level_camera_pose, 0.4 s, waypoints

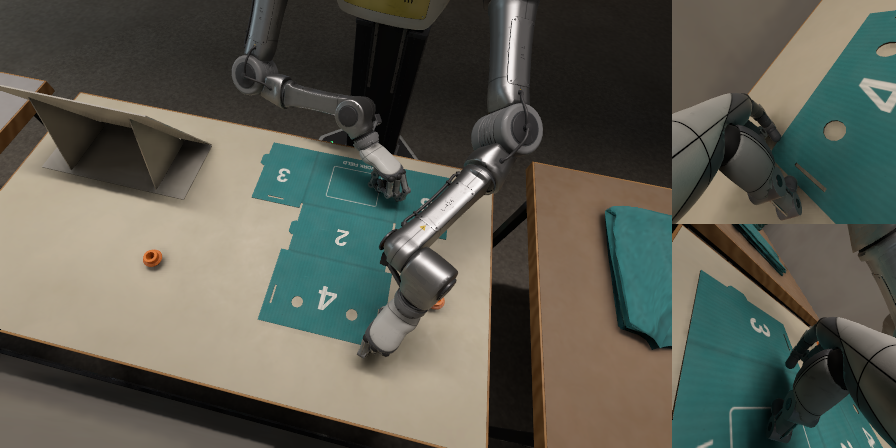R 163 783 491, 7 93 -35, 70 -29 -65, 27, tips 15 21 121, 17 82 123, 7 47 81, -11 44 72. L 116 788 131, 5 100 6, 61 -8 79, 31, tips 15 -20 122, 15 -88 124, 7 -47 80, -11 -43 71. Base. Camera 797, 3 89 46, 100 -3 0
R541696373507593465570471435027t500500500i500500500m500500500r500500500 L529697283505600506561492579031t500500500i500500500m500500500r500500500 B500500500

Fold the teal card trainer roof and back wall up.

R541699373508593464569469435033t499494504i499500500 L529691284504600503562496579017t500501500i502512498
